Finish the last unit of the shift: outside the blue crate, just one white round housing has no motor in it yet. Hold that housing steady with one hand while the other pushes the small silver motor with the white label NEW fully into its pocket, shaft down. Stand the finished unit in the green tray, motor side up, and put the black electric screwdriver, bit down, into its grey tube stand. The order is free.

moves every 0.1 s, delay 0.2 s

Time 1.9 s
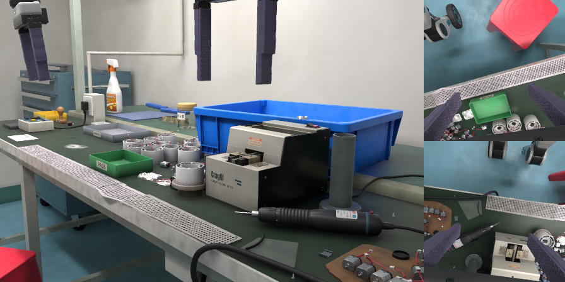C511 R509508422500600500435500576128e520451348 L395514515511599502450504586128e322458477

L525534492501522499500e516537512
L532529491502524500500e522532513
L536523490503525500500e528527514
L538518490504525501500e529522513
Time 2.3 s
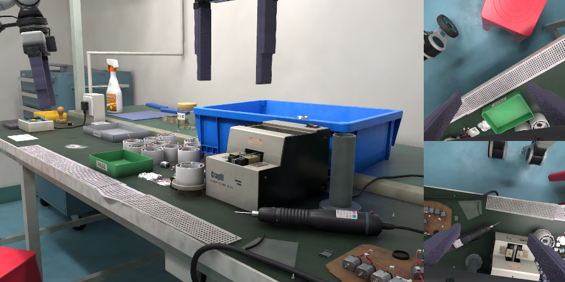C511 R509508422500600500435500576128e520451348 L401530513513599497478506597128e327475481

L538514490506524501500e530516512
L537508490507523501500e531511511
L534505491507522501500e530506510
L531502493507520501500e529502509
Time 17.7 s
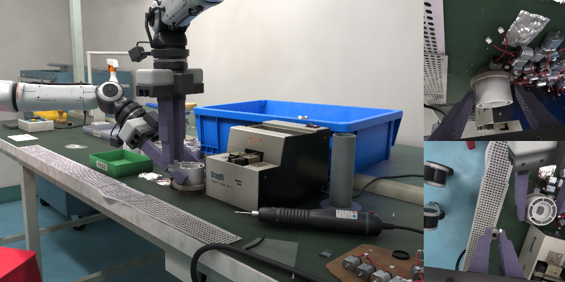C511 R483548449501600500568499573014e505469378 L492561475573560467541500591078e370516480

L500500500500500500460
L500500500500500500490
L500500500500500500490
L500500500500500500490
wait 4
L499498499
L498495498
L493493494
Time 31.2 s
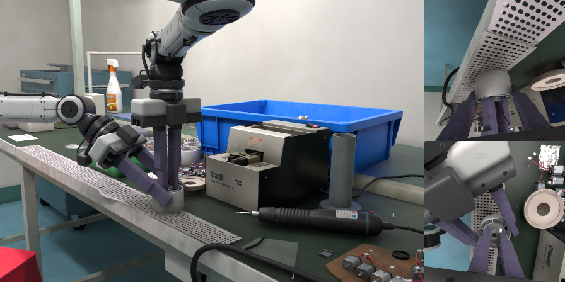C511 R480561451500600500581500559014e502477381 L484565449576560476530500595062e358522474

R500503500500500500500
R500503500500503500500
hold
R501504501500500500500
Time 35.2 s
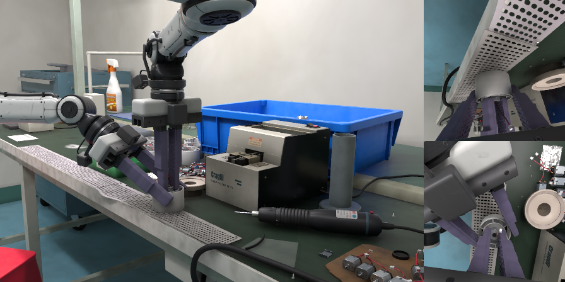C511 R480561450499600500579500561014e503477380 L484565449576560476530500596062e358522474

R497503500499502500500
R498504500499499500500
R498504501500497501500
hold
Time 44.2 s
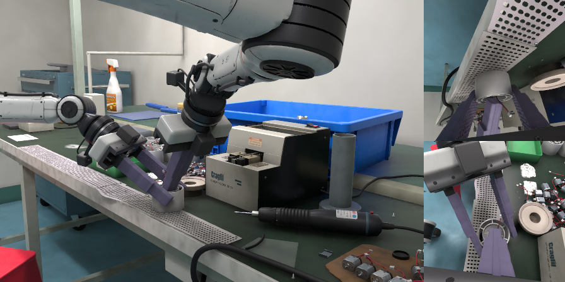C511 R480561451465582546579500561000e520491348 L484565450576560476530500596062e358522474

R500504501
R500505500
R500506500
R500508499
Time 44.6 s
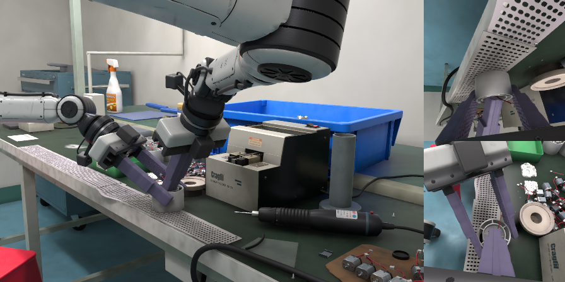C511 R480562451465582546579499561000e519492348 L484565450576560476530500596062e358522474

hold
R500500500
hold
hold
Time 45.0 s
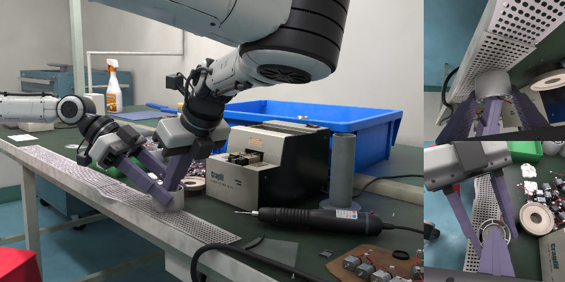C511 R480562451465582546579499561000e519492348 L484565450576560476530500596062e358522474

L500500501
hold
hold
R500496499
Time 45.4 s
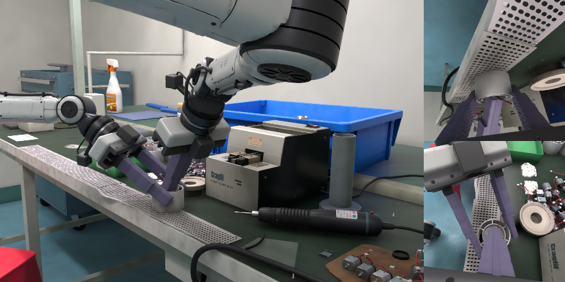C511 R480562451465582546579500561000e519492349 L484565449576560476530500595062e358522474

R501489498500499500510
R504481497500499499508
R507476494500499498514
R515474490499497497500 L500495500
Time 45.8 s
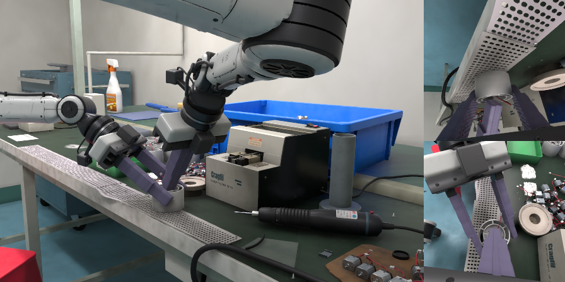C511 R480558450466582545579499562000e520490348 L484565450576560476530500596062e358522474

R523476484497494495513 L499489500
R533481478496492492500 L498482505500498500500
R540487474496491490509 L495477511500496500500
R544491472495490490500 L491475520500493500500
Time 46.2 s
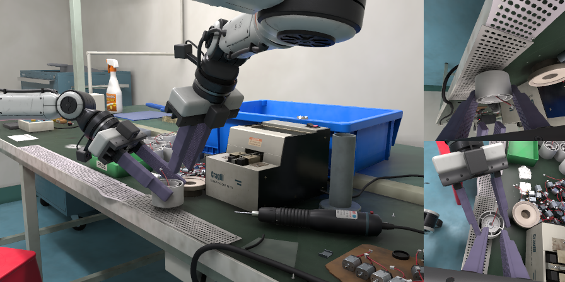C511 R488548445468585542575496566023e522484344 L484562450577560477529500596062e358521475

R546492472495489489507 L486478531500489500500
R547494474495489489500 L481483541500486500500
R548498477495490489506 L478487548500483500500
R549503481495490490500 L477489551500482500500
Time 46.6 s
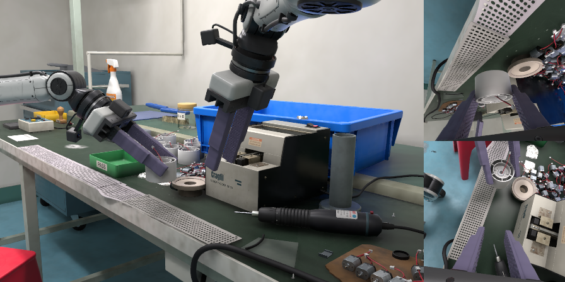C511 R507544433477592532562489577039e525478337 L479552461579560487516500599062e353517477

R550508485495490490507 L476490552500482500500
R552510487496491490500e500495507 L476492551500482500500
R552511489496491490507 L476495550500481500500
R552511490496491490500 L476498549500481500500
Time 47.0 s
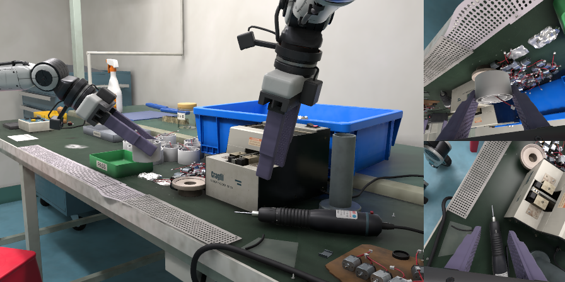C511 R532547424488597521546486588052e525475337 L467547486579560511486500599062e339508478

R551511490497492490500 L477501548501481500500
R547511491497493491500 L477503547501481501500
R540509492497493492500 L476504546500481501500
R528507495498495494500 L476507546500482500500
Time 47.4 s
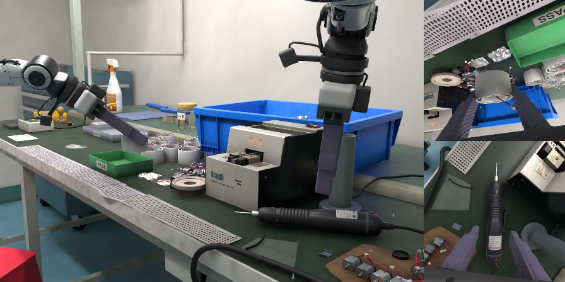C511 R552551420498599516535485593059e524475340 L459546504574560530462500593062e334506477

R518504497499497496500 L478511543500484500500
R509502499 L481515537501487500500
L484520530501491500500
L489523521500495500500
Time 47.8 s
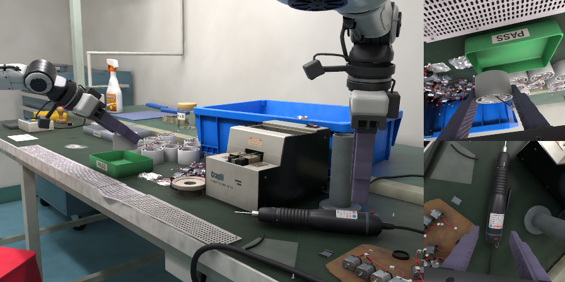C511 R562553418503599514527486595059e523477344 L449550523564560547440500580062e332507475

L493524513
L497521506
L499516501
L500511499
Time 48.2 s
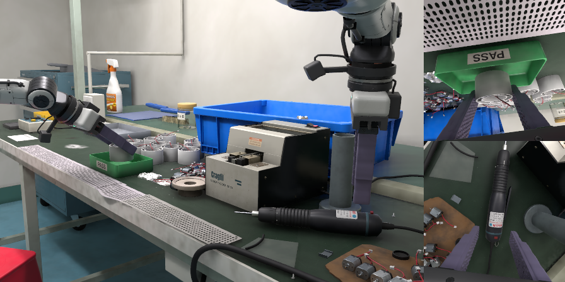C511 R563553418504599514527486595059e523477344 L444560532561560551435501576062e333511472

L499507500
L500503500
hold
L500500500
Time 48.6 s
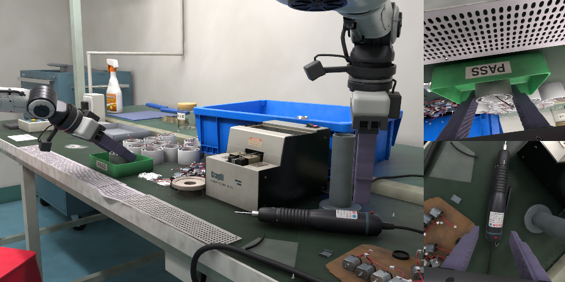C511 R563553418504599514527486595059e523477344 L444564532561560552435500576062e333513471

hold
L500500500500500500514
hold
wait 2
R500501500 L500499500
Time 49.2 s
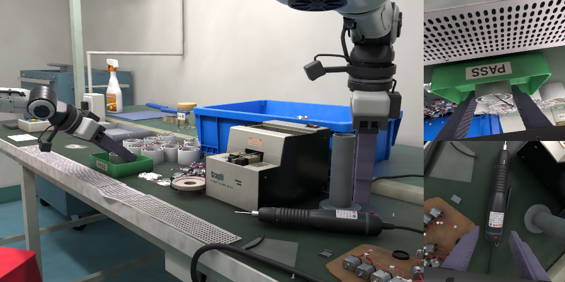C511 R563553418504599514527486595059e523477344 L444564532561560552435500576075e333513471

R500504500 L499495499
R501508501500499500497 L497489498
R501514502500498500497 L495481497
R501519503500497500500 L494472496
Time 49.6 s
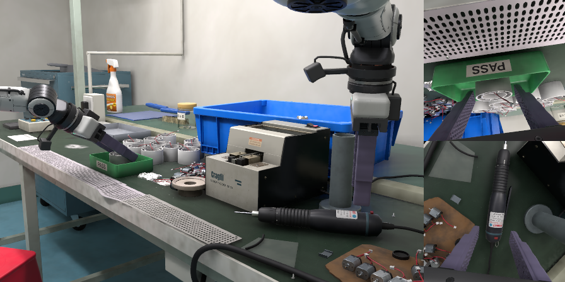C511 R563554418504599514527486595059e523477344 L444563531561560552435500576076e333513471

R501523504499497499493 L493463494
R502523504500497499500 L493458493
R501520503500498500500 L494459494
R502515502 L495464495
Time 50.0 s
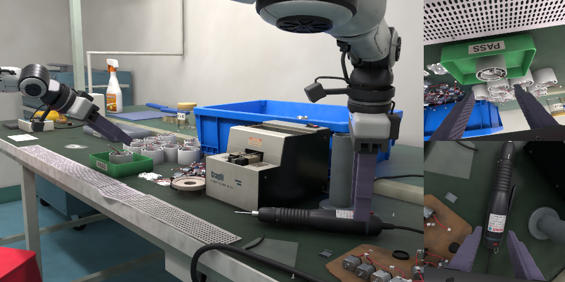C511 R563563420503599513523486596048e522481348 L441549529561560552435500576076e329505473

R500510502 L496473497
R501505501 L498483498
R501502500 L499492499
R500501500
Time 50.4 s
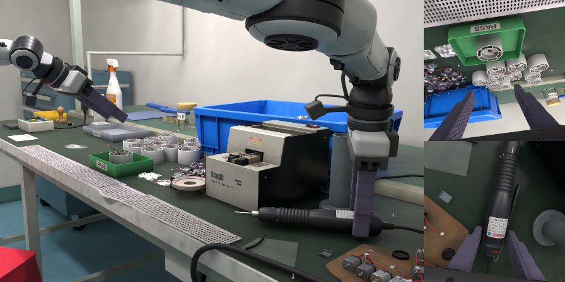C511 R564569421503599513522486597048e520485351 L439535527561560552435500576076e325492476

hold
hold
R500500500500500500460
R500500500500500500460
R500500500500500500460
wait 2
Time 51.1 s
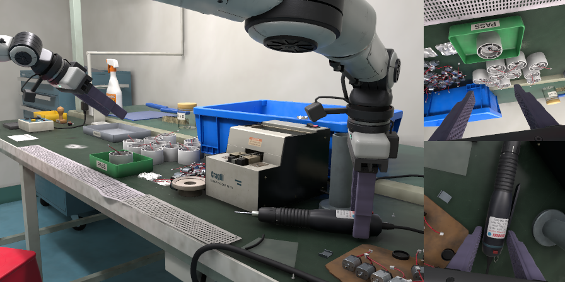C511 R564569421503599513522486597048e520485351 L439534527561560552435500576076e324490477

R500500500500499500490
R500500500500500500490
R500500500500500500490
hold
hold
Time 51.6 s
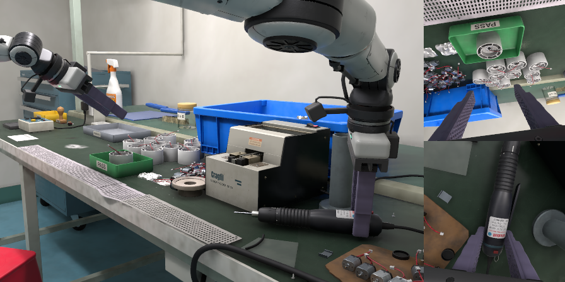C511 R564569421503599513522486597039e520485352 L439534527561560552435500576076e324490477

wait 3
Re499496500
Re500492502
hold
Re500490502
hold
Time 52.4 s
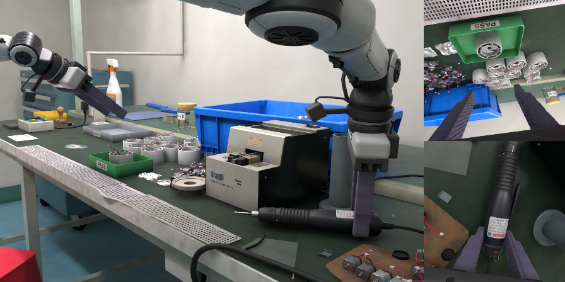C511 R564569421503599513522486597039e520483352 L439534527561560552435500576076e324490477

R498496499
R497491498
R494480496500499499500
R492469495501499498500e509475478
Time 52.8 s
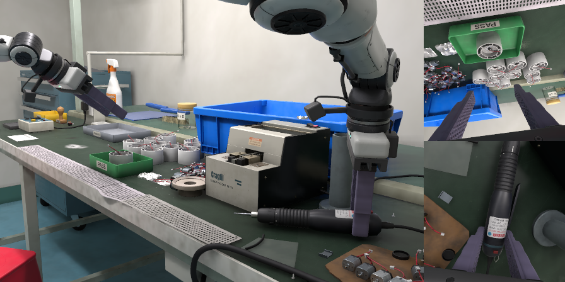C511 R563569420503599513522486597039e520481352 L439534527561560552435500576076e324490476

R490459495502498498500e509470475
R489450497503496497490e507469476
R490445500503495495490
R491444503504494493490
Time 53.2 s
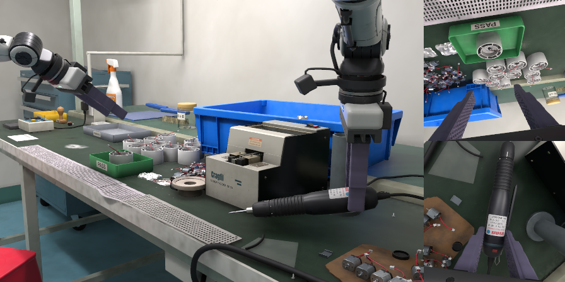C511 R560555418507599515519484597037e524471344 L439534527561560552435500576076e324490477

R493448505505493493500
R495451508506493492500
R499455511507492491500
R503460515507491490500
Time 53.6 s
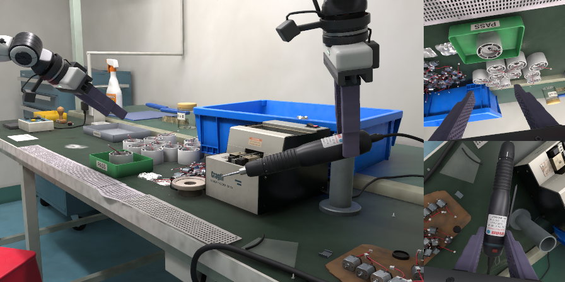C511 R557532420516596522507476597037e525459334 L439534527561560552435500576076e324490476

R507464517507490489500
R509468518508490488500e498490495
R510469519508490488500
R510469520508489488500
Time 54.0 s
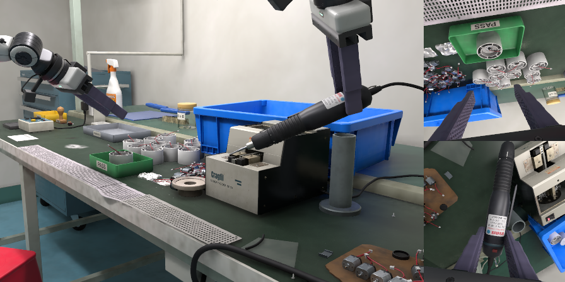C511 R559516426528589535489467594037e524453329 L439534527561560552435500576076e324490476

R510468520508489488500
R509468519508490488500
R508469518508490488500
R507472517508489487500
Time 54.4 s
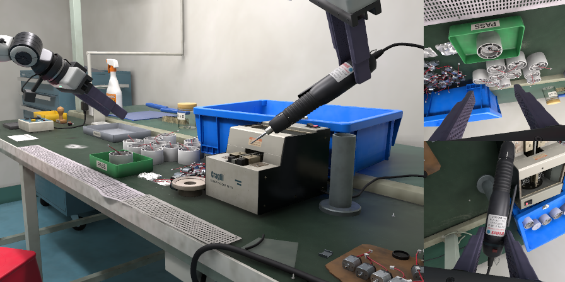C511 R563503435537578550468460586037e523451327 L439534527561560552435500576076e324490477

R506475515508489487500
R503478513509490488500
R502480512509490488500
R501482511508489487500
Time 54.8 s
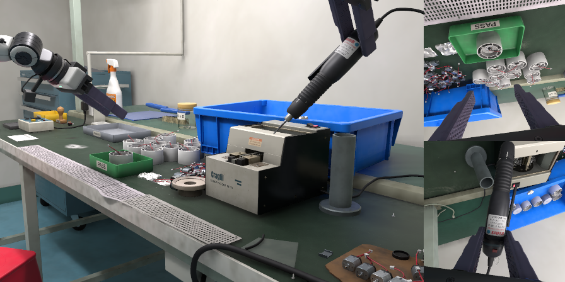C511 R566492442542563565447459574037e524451325 L439534527561560552435500576076e324490477

R500482510507489487500e500503491
R499483509508490488500e500503492
R499482509508490488500
R499482509508490487500
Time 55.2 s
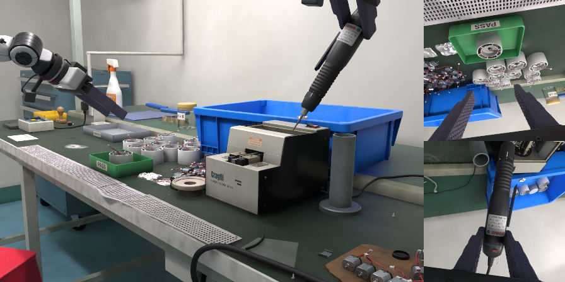C511 R567485447541547578428464560037e524453321 L439534527561560551435500576076e324490477

R499483509508490487500
R499485508508489487500
R499489506508489487500
R498493504508490487500
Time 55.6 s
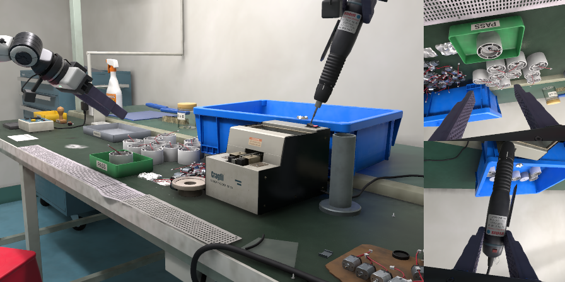C511 R567478451536529589414473543037e524456318 L439534527561560552435500576076e324490477

R498496502508490488500
R498499501508490488500
R498499500507490488500
R497501500506492489500
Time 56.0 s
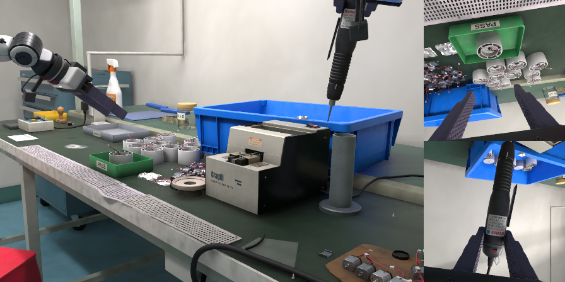C511 R566476453525512596405486527037e525458318 L439534527561560552435500576076e324490477

R498498499505494492500
R498500499503496495500
R498498500502497497500
R499499500
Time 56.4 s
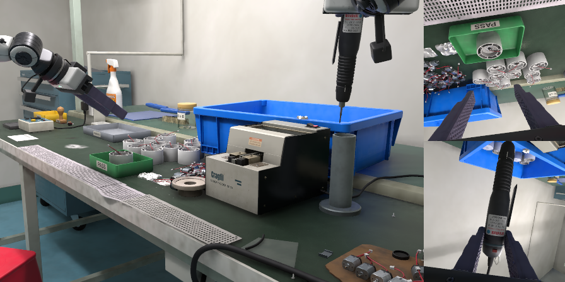C511 R566476453515502599401498515037e525458319 L439534527561560552435500576076e324490477

R499498500501500499500
hold
hold
hold
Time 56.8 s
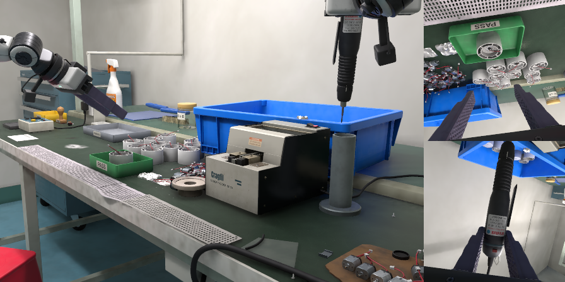C511 R565476453514500599401501514037e525459320 L439534527561560552435500576076e324490477

hold
hold
R500499500500500500500
R500500500498500500500
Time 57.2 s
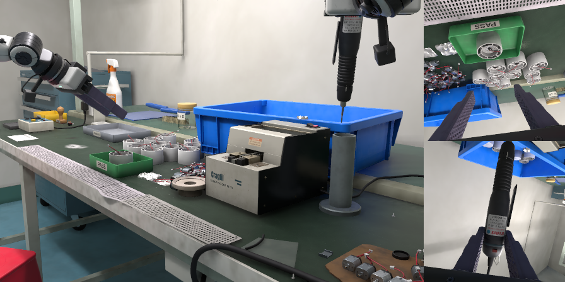C511 R565476453514500599401500514037e525459320 L439534527561560552435500576076e324490477

R500501500495499501500
R499501500493499501500
R499501500493500500500
R500502500493501501500
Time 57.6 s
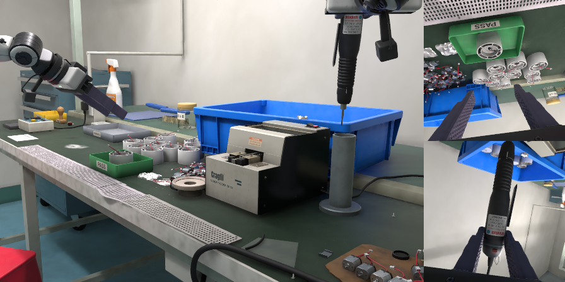C511 R565478453512508599401500512037e524453321 L439534527561560552435500576076e324490477

R501501499495501501500
R501499499497500500500
R501499499498500500500
R500499500
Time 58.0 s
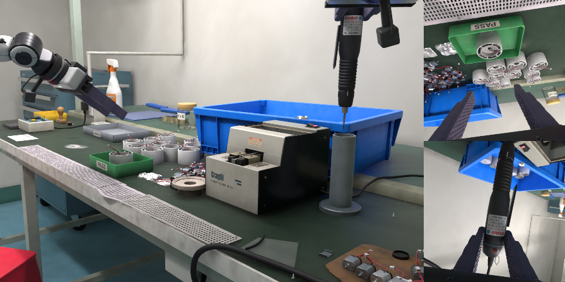C511 R565479452513516598401500513037e522447323 L439534527561560552435500576076e324490477

hold
hold
hold
hold
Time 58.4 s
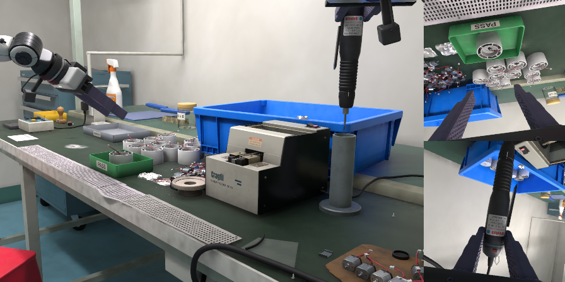C511 R566479453513517598401500513037e522445324 L439534527561560552435500576076e324490477

R500497500
hold
R499497500
hold
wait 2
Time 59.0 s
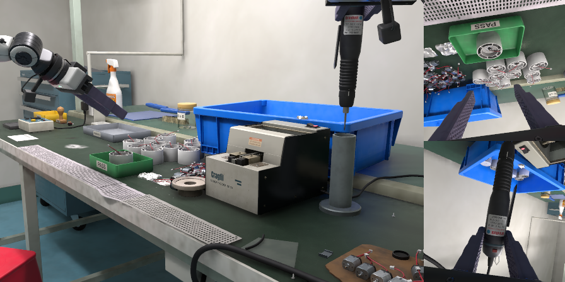C511 R565478453513517598401500513037e522445324 L439534527561560552435500576076e324490477

R500502499
R500506499
R500514499
R499521499
R500529499
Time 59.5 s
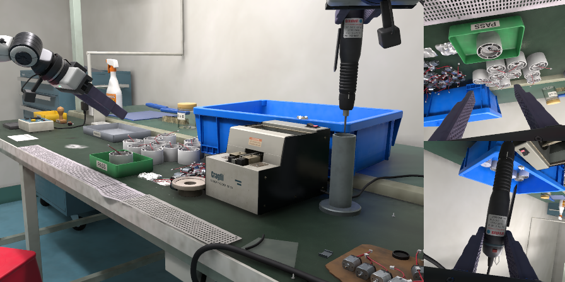C511 R566480452513517598401500513037e522446323 L439534527561560552435500576076e324490477

R500533499
R500537499
R499538499
R499536499
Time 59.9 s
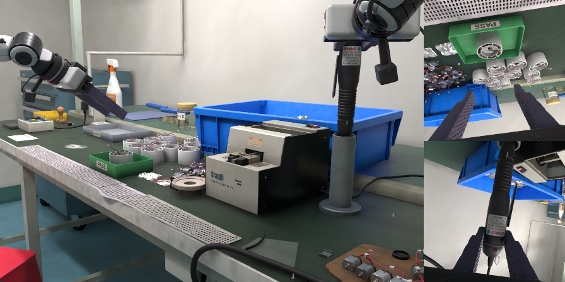C511 R566494452513517598401500513037e524456323 L439534527561560552435500576076e324490477

R499531500
R499525500
R499519500
R500512499
